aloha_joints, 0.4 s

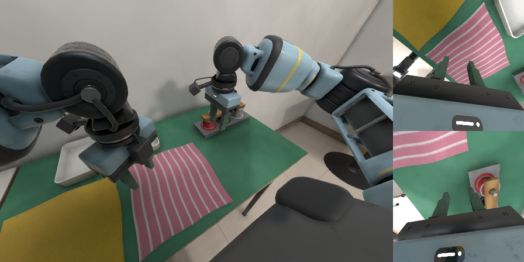R joints 132 57 -80 109 98 -102 -35, 503 -292 863, 0 1 -100, 100 -3 0, 44. L joints 147 12 -92 103 -71 88 -53, 432 -18 879, 0 0 -100, 59 -81 0, 44. Torso joints 240. Base. Camera 235 -44 1146, 64 -39 -67, -52 -85 0
[2.560, 0.203, -1.599, 1.791, -1.234, 1.539, -0.933, 0.40, 2.312, 0.991, -1.403, 1.896, 1.702, -1.781, -0.613, 0.40, 0.240, 0.000, 0.000, 0.000]

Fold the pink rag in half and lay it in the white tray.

[2.561, 0.242, -1.681, 1.846, -1.254, 1.461, -0.645, 0.40, 2.283, 0.908, -1.437, 2.140, 1.706, -1.700, -0.272, 0.40, 0.240, 0.000, 0.000, 0.000]
